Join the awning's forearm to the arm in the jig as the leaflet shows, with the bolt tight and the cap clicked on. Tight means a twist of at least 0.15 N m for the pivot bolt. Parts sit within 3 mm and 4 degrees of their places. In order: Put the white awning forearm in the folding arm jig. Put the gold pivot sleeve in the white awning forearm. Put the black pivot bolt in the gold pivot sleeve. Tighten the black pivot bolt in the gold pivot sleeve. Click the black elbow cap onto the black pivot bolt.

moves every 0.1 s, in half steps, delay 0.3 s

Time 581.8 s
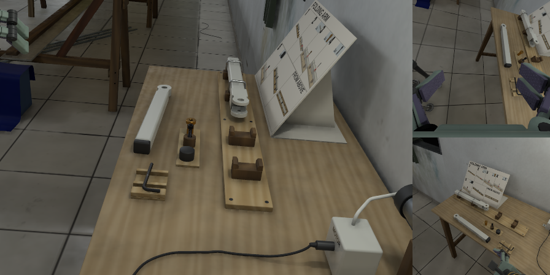C528 R416564427521565573596474495120e353594353

hold
B504498500
B513494500
B526489500
B538483500
B548478499
B556475499
B558474499
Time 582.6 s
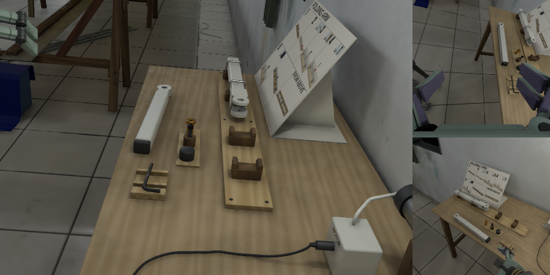C528 R422564424521565573596474495120e357594351

B558474500
B554475500
B547479500
B538483500
B526489500
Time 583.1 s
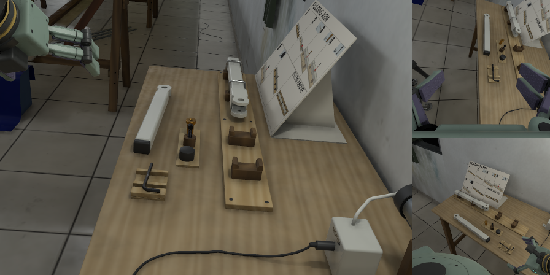C528 R450564408521565573596474495120e384594336

B513494500
hold
hold
hold
hold
